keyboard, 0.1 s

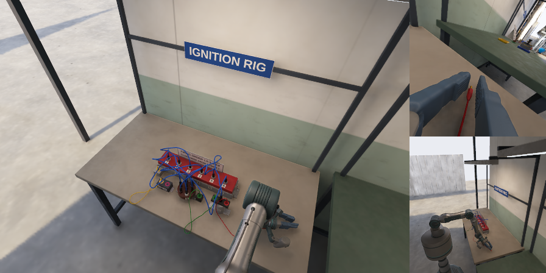R 483 1138 483, 94 34 5, 8 -8 -99, 17. Base. Camera 1179, 1 71 70, 100 -2 0

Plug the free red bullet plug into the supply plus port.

> f6
